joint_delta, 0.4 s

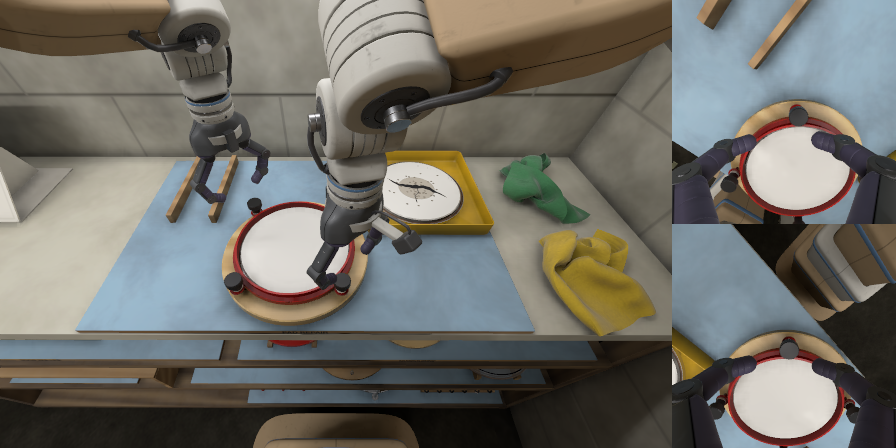R joints 126 -7 -109 94 -65 30 59, 343 -19 121, 1 0 -100, -70 72 0, 55, tips 0 -36 135, 0 36 135. L joints 121 2 -130 62 -68 42 -77, 500 177 127, 1 0 -100, 70 -71 0, 55, tips 0 36 135, 0 -36 135. Torso joints 417. Base. Head 0 49. Camera 109 0 483, 66 0 -75, 0 -100 0

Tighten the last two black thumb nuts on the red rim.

R572586519557472563469501t500499499i500500500 L607645563736461462558501t500500500i500500499 B500500500 E501500
